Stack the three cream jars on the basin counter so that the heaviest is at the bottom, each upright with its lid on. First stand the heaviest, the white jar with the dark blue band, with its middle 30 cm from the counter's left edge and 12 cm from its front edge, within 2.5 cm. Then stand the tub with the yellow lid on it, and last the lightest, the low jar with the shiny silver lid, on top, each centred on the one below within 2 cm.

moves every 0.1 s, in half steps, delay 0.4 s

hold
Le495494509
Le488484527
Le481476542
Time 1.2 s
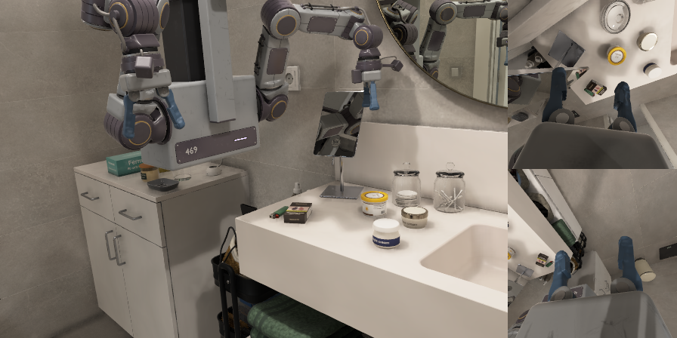C515 R456531434506600498414504450072e445476494 L577545556502600498500498400072e518481548

Le479472550
Le482474553
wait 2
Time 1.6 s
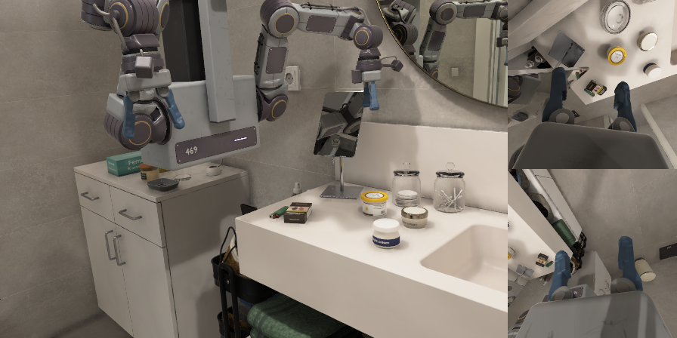C515 R456531434506600498414504450072e445476494 L577545556502600498500498400072e518480549

hold
hold
hold
hold
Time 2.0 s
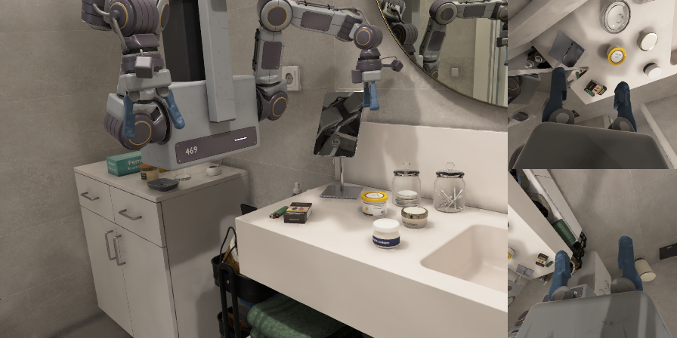C515 R456531434506600498414504450072e445476494 L577545557502600498500498400072e515476557

B503497502
B509490508
B517482515
B524473521
B531466526
B537460531
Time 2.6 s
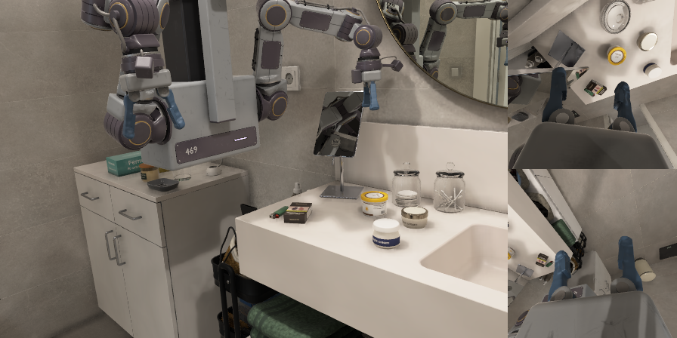C515 R456532434506600498414504450072e445476494 L577545556502600498500498400072e514476557

B541456535
B544454537
B545453538
B544454537
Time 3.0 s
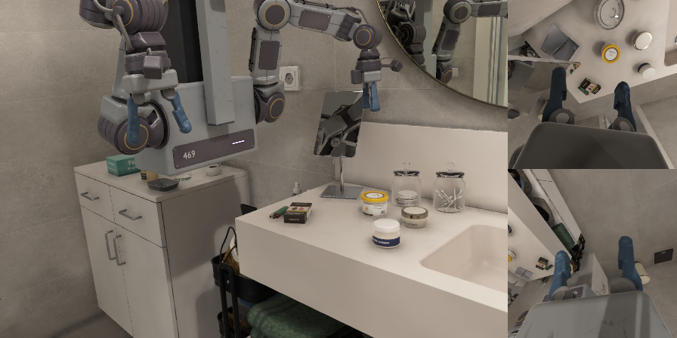C515 R462532419506600499417504445072e447476478 L575545549502600498506498400072e513476546

B541456535
B537460532
B533465528
B527472523
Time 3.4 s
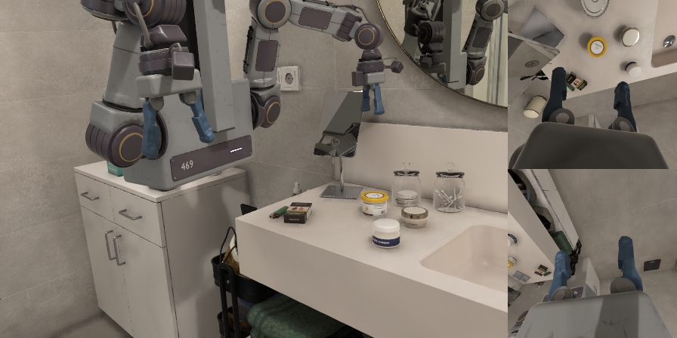C515 R474531393506600499423504436072e454476450 L573545534502600498517498401072e511476524

B519479517
B511488510
B503495504
B499499505
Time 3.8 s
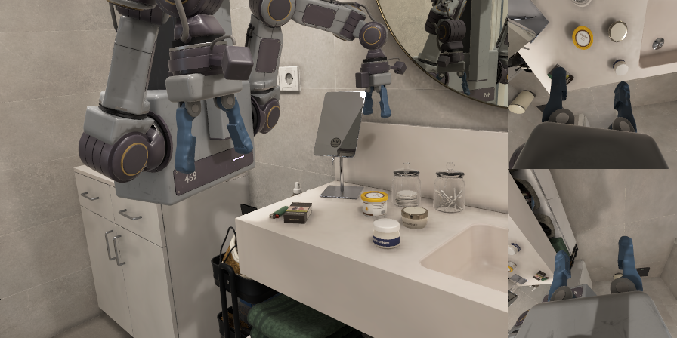C515 R488531371506600500430504429072e462476426 L572545521503600498527498404072e512476505

B499498512
B499495521
B499493529
B499491537
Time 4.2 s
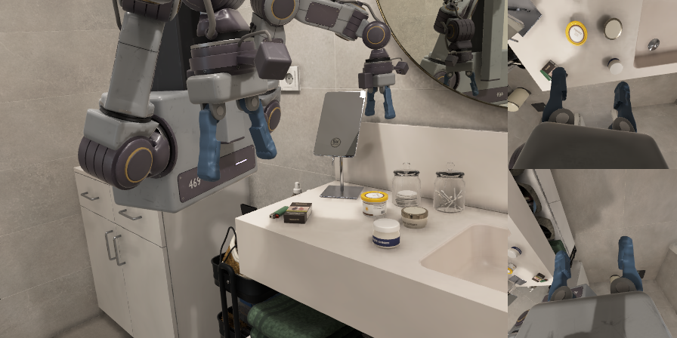C515 R494531363506600500433504426072e465476417 L572545516503600499530498405072e512476499

B499489544
B498488551
B498487557
B498485563
